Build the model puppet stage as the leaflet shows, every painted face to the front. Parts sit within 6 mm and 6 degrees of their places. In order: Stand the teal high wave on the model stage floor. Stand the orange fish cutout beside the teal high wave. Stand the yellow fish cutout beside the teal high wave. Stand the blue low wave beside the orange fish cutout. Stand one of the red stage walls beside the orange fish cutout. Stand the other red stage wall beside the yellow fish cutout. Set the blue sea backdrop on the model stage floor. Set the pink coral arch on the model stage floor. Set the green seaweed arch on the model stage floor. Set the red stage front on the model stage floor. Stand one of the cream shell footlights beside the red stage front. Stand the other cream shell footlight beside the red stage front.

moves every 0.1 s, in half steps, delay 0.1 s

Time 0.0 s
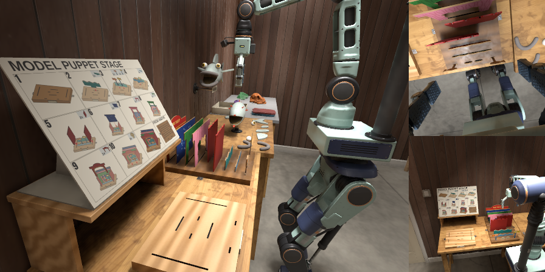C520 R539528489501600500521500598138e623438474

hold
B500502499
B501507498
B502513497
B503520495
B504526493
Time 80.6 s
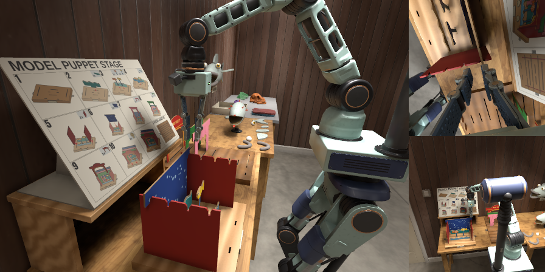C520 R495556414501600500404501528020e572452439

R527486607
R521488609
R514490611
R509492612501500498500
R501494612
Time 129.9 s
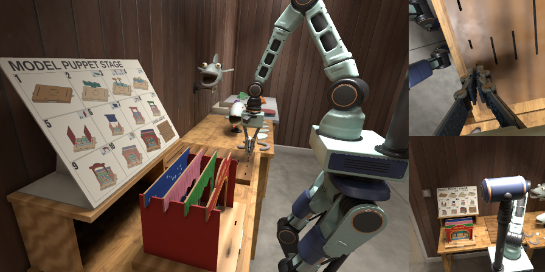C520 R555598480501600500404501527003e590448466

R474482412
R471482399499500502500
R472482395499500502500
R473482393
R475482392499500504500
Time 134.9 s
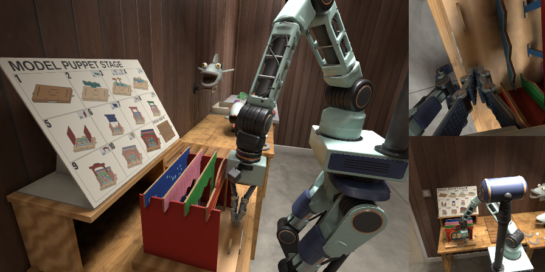C520 R527606377494600503404493527003e566463409

R500500500500500500500
hold
hold
hold
R500500500500500500510
R500500500500500500509
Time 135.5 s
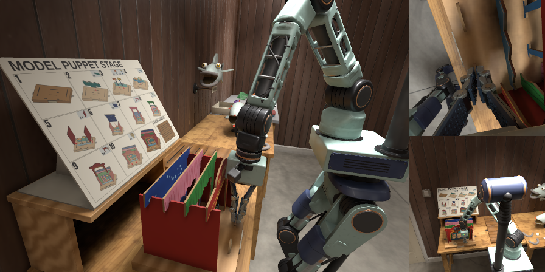C520 R527606377494600503404493527003e566463409

hold
hold
hold
R500492500499500502500
R498482501501500502525
R504460499
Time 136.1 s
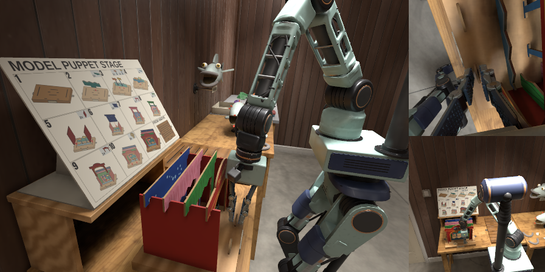C520 R527605377493600503404492527015e567461409

R511440497498500499500
R520420495497500497500
R525410492498500493500
R527408491498500493500
R527406493498500493500
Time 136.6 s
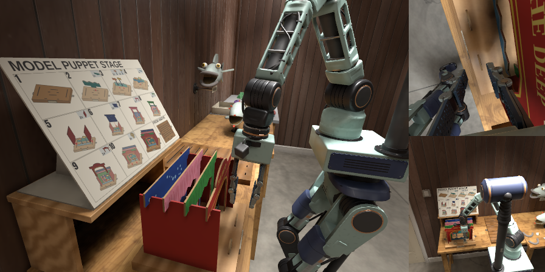C520 R530588376494600502404494527040e576453416

R529412493498500493500
R525420492500500494500
R518440494500500494500
R511460497
R504482499
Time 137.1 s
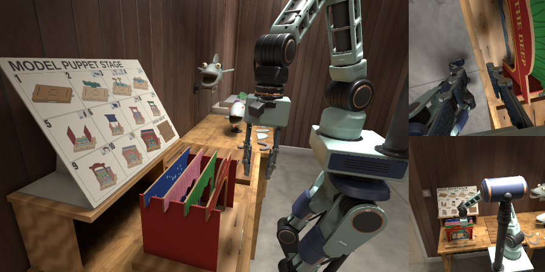C520 R537565374499600500404499527040e590444424

hold
R501500498
hold
hold
hold
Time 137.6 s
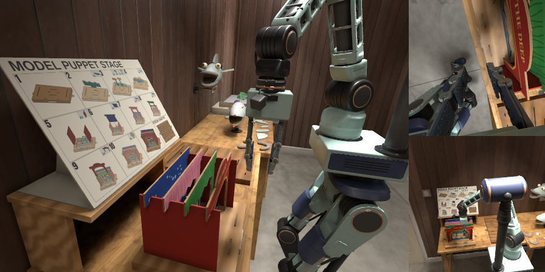C520 R538564374500600500404500527040e590443424

hold
hold
hold
hold
hold
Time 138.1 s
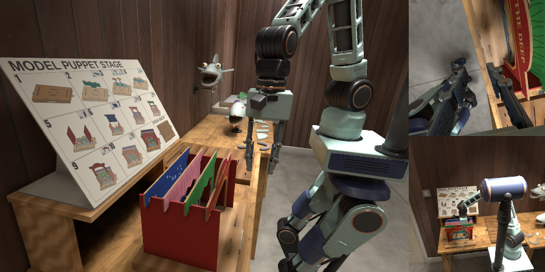C520 R538564374500600500404500527040e590443424

done
